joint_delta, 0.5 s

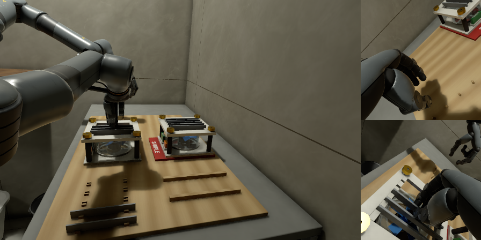R joints 61 36 -62 110 82 -58 -17, 462 116 930, 0 7 -100, -9 99 7, 0, tips 17 38 123, 24 55 124, 6 54 124, -14 43 56. L joints 39 116 -58 125 87 -28 24, 508 418 971, 0 0 -100, -99 17 0, 30, tips 17 -23 123, 26 -70 125, 6 -70 125, -13 -40 67. Torso joints 635. Base. Camera 500 -567 1171, 26 92 -31, 97 -25 7

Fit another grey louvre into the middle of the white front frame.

R504496500497501498503509t500495500i500506500m500506500r500500500 L500500500500500500500499t500500500i500500500m500500500r500500500 B500500500
